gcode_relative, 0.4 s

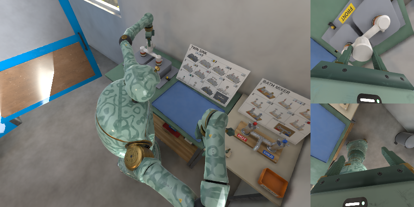R 365 -189 380, 0 0 -100, 0 -100 0, 110. L 196 773 282, 1 1 -100, 20 98 1, 57. Base. Camera 141 -413 1067, 4 56 -83, 99 -10 -3

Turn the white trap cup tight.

T2 G91 G1 X0.4 Y0.1 Z1.0 A-0.1 B0.1 C-42.1 S54.5
